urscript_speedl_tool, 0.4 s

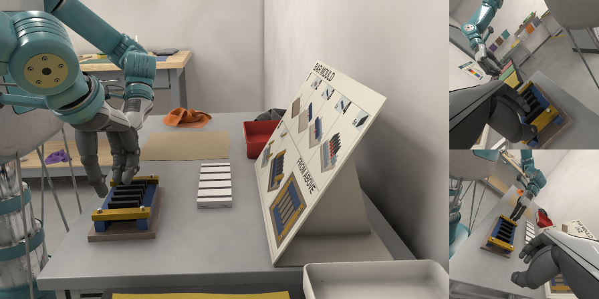R -174 232 523, 0 100 0, 33 0 94, 30, tips 15 24 125, 21 69 125, 4 69 126. L -205 300 764, 2 99 -14, -3 14 99, 27, tips 14 -20 124, 21 -62 125, 4 -62 125. Base. Camera 383, -1 34 94, 100 3 0

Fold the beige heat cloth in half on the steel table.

speedl(in_tool([0.000, 0.000, 0.000, 0.00, 0.00, 0.00]), a=5) # right
rq_move(176) # right
set_thumb([0.000, 0.000, 0.000]) # right
set_index([0.000, 0.000, 0.000]) # right
set_middle([0.000, 0.000, 0.000]) # right
speedl(in_tool([-0.001, -0.005, -0.038, 0.00, 0.00, 0.00]), a=5) # left
rq_move(183) # left
set_thumb([0.000, 0.000, 0.000]) # left
set_index([0.000, 0.000, 0.000]) # left
set_middle([0.000, 0.000, 0.000]) # left
set_base([0.000, 0.000, 0.000])
